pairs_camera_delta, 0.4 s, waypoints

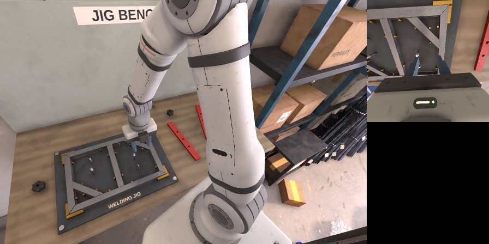R -166 94 693, -12 68 72, 86 -29 41, 46. Base. Camera 671, 12 -68 -73

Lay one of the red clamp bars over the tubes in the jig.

position x=+131 y=-48 z=+72 rotation rx=+0.8 ry=-1.9 rz=-2.5 | base forward=+0 left=+0 turn_left=+0.0
